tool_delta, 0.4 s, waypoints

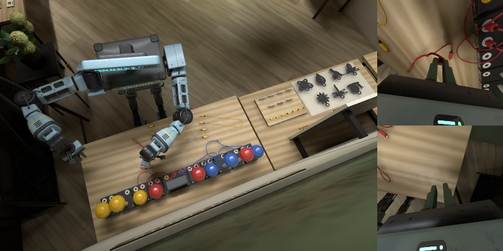R -556 1205 245, 13 98 -14, -73 0 -69, 16. L -196 1298 251, -15 99 3, -28 -2 -96, 13. Base. Camera 2208, 4 94 35, 100 -5 0

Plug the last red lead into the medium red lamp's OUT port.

R500500500 L577445484500534535487 B500500500
